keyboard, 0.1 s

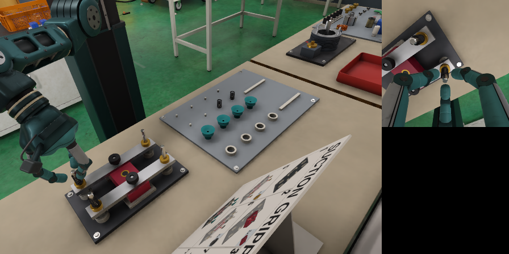R -276 398 332, 0 100 0, -94 0 35, 25, tips 0 -21 152, 18 10 152, -18 10 152. Base. Camera 1350, -4 66 75, 100 6 0

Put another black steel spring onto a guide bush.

> d7 r13 w6 x1
